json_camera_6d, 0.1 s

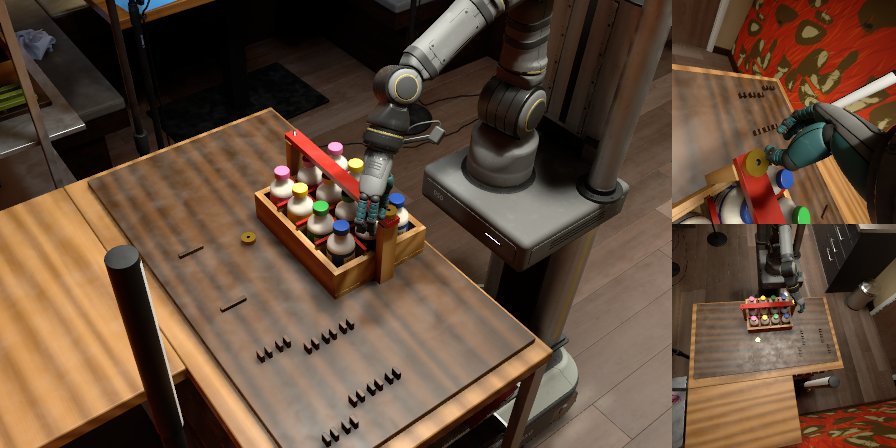R 62 -9 1171, -1 73 68, -42 62 -67, 26, tips 20 26 102, 20 65 105, 5 65 105. Base. Camera 977, 0 -73 -68
{"arm": {"position": [0.062, -0.009, 1.171], "rotation": [0.907, 0.290, -0.305, -0.421, 0.616, -0.666], "gripper": 0.026, "thumb": [0.020, 0.026, 0.102], "index": [0.020, 0.065, 0.105], "middle": [0.005, 0.065, 0.105]}, "base": [0.000, 0.000, 0.000]}

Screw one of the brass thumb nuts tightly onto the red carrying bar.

{"arm": {"position": [0.081, -0.018, 1.185], "rotation": [0.910, 0.287, -0.301, -0.415, 0.618, -0.668], "gripper": 0.037, "thumb": [0.008, 0.014, 0.104], "index": [0.020, 0.065, 0.105], "middle": [0.005, 0.065, 0.105]}, "base": [0.000, 0.000, 0.000]}
